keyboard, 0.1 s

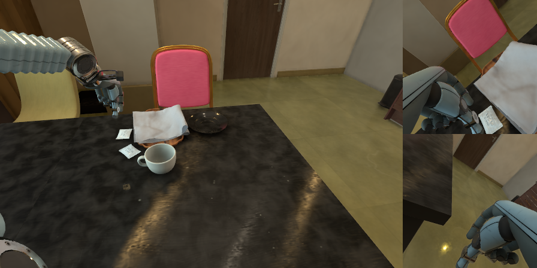R 458 490 82, -4 100 -7, 27 8 96, 23, tips 17 56 128, 16 122 128, 6 69 81, -9 63 71, -21 61 62. L -283 346 613, 1 98 -18, 7 -18 -98, 21, tips 17 -57 128, 16 -122 128, 6 -69 81, -9 -63 72, -21 -60 63. Head 36 36. Camera 1232, 0 59 81, 100 0 0

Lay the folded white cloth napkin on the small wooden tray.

esc
